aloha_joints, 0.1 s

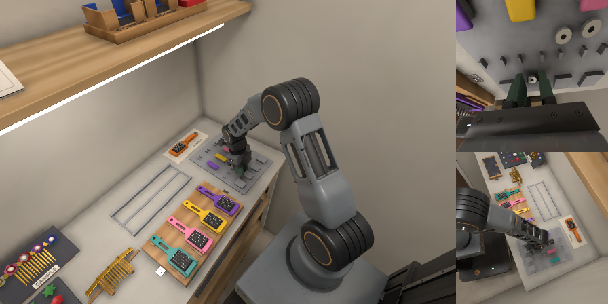R joints 17 41 104 -7 47 -21, 453 -136 34, -23 -3 -97, 16 -99 -1, 25. Torso joints 493. Base. Camera 89 321 759, 47 -49 -73, -71 -70 1
[0.293, 0.708, 1.819, -0.125, 0.829, -0.364, 0.26, 0.493, 0.000, 0.000, 0.000]

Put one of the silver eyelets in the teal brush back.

[0.294, 0.718, 1.819, -0.125, 0.818, -0.362, 0.26, 0.493, 0.000, 0.000, 0.000]
